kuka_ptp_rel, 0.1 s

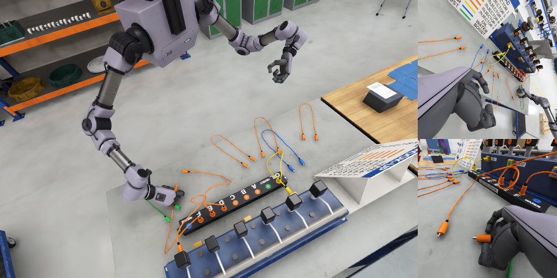R joints -13 52 86 95 -53 -24, 361 -447 -2, -18 48 -86, 97 22 -8, 12, tips 16 28 109, 23 66 110, 5 44 74, -11 40 66, -27 37 59. L joints 20 32 108 92 -100 69, 454 201 273, -48 -86 -18, -68 23 70, 12, tips 15 -27 108, 23 -66 109, 5 -43 74, -11 -40 66, -27 -37 59. Torso joints 500. Base. Camera 823 -564 893, -47 39 -79, 76 64 -13

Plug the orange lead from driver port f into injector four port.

R: GRIP(11.7)
R: SET_thumb({thumb_x -0.4, thumb_y 1.0, thumb_z -0.1})
R: SET_index({index_x 0.0, index_y -1.0, index_z 0.0})
L: GRIP(12.1)
